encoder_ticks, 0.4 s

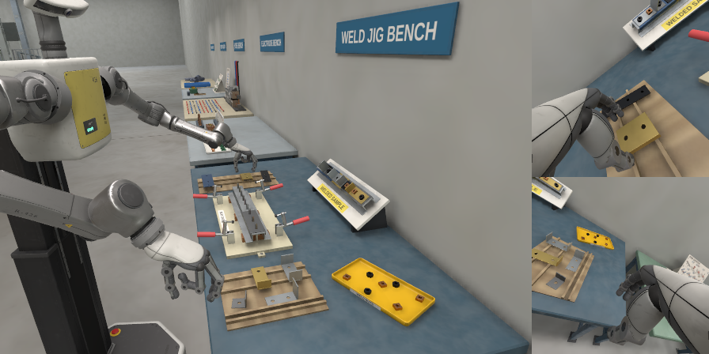R joints 7 95 -48 121 22 -33 80, 489 -500 187, 0 0 -100, 100 -9 0, 58, tips 13 14 134, 25 88 136, 6 88 136, -11 44 71. L joints 5 64 -28 88 38 -37 41, 561 602 56, 0 0 -100, -97 -22 0, 68, tips 12 -9 134, 25 -93 136, 7 -93 136, -11 -43 71. Torso joints 915. Base. Camera 632 -1066 649, 2 93 -36, 100 -3 -3
2124,3133,1505,3430,2299,1675,2956,58,13,14,134,25,88,136,6,88,136,-11,44,71,2109,2772,1729,3047,2477,1622,2513,68,12,-9,134,25,-93,136,7,-93,136,-11,-43,71,915,0,0,2048

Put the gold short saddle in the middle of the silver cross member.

2125,3133,1505,3429,2300,1675,2956,58,12,14,134,25,88,136,6,89,136,-11,44,71,2111,2770,1729,3046,2475,1620,2513,69,12,-8,134,25,-93,136,7,-94,136,-11,-44,71,915,0,0,2048
